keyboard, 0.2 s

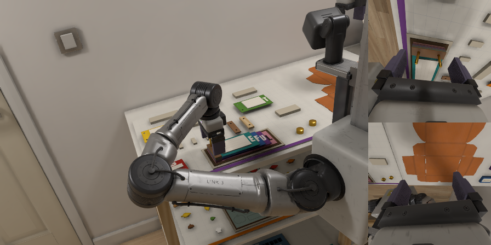R 544 412 1197, 0 100 0, 87 0 49, 94. L -8 615 839, 0 100 0, -30 0 96, 94. Base. Camera 684, -9 53 84, 99 16 0

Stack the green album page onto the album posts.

L> d11 r17 w20
